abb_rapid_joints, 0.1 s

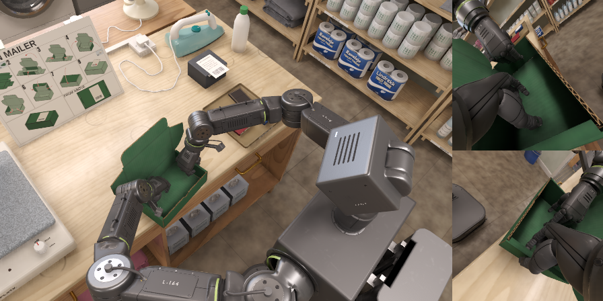R joints 70 25 -86 82 83 -68 -37, 510 -50 894, 1 -31 -95, -2 95 -32, 1, tips 13 27 103, 15 44 101, 5 38 53, -9 36 48, -19 35 43. L joints 77 38 -106 86 109 -35 -46, 520 89 875, 1 -1 -100, -21 98 -1, 33, tips 13 -7 104, 12 -68 105, 6 -37 62, -8 -34 55, -18 -33 49. Torso joints 776. Base. Camera 80 405 1945, 32 -46 -83, -74 -66 9
T_ROB_R: MoveAbsJ [69.6,24.7,-85.8,81.5,83.3,-67.8,-37.1], vmax, fine, tool0;
T_ROB_R: g_MoveTo 0.6;
T_ROB_R: Set_thumb [12.5,27.4,102.6];
T_ROB_R: Set_index [15.0,43.7,100.6];
T_ROB_R: Set_middle [5.2,37.6,53.4];
T_ROB_R: Set_ring [-8.6,35.9,47.6];
T_ROB_R: Set_little [-18.5,34.6,43.2];
T_ROB_L: MoveAbsJ [77.3,37.8,-105.5,85.6,109.2,-35.0,-45.6], vmax, fine, tool0;
T_ROB_L: g_MoveTo 32.7;
T_ROB_L: Set_thumb [12.5,-7.0,104.4];
T_ROB_L: Set_index [12.4,-68.1,105.4];
T_ROB_L: Set_middle [5.5,-36.6,61.6];
T_ROB_L: Set_ring [-7.9,-34.2,54.6];
T_ROB_L: Set_little [-17.8,-32.9,48.8];
Set_torso [776.3];
Set_base [0.0,0.0,0.0];

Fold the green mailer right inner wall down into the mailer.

T_ROB_R: MoveAbsJ [68.1,26.4,-83.6,81.8,85.8,-65.7,-40.0], vmax, fine, tool0;
T_ROB_R: g_MoveTo 0.0;
T_ROB_R: Set_thumb [18.7,62.9,82.5];
T_ROB_R: Set_index [18.4,25.3,91.3];
T_ROB_R: Set_middle [5.2,37.7,53.4];
T_ROB_R: Set_ring [-8.6,35.8,47.0];
T_ROB_R: Set_little [-18.3,34.6,43.0];
T_ROB_L: MoveAbsJ [76.1,37.4,-105.5,84.4,109.5,-34.8,-46.9], vmax, fine, tool0;
T_ROB_L: g_MoveTo 40.5;
T_ROB_L: Set_thumb [12.9,-2.7,104.5];
T_ROB_L: Set_index [12.5,-75.5,105.5];
T_ROB_L: Set_middle [5.5,-36.7,61.7];
T_ROB_L: Set_ring [-8.0,-34.2,54.8];
T_ROB_L: Set_little [-17.6,-33.0,48.8];
Set_torso [775.4];
Set_base [0.0,0.1,0.0];
